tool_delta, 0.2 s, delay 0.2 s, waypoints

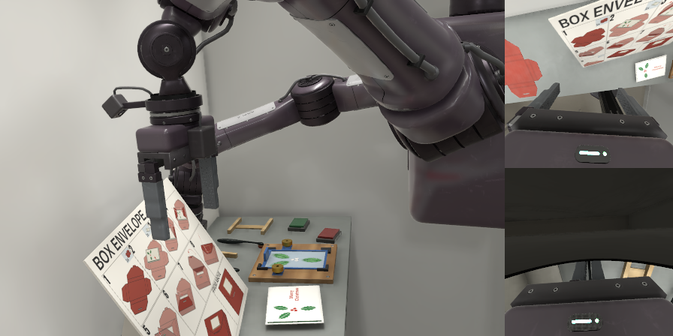R -197 476 1091, -17 98 4, 17 -1 98, 9. L -100 201 622, 1 100 0, 43 0 90, 110. Base. Camera 511, -2 23 97, 100 8 0

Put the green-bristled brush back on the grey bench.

R497503515500500500491 L500502499500501501500 B500500500
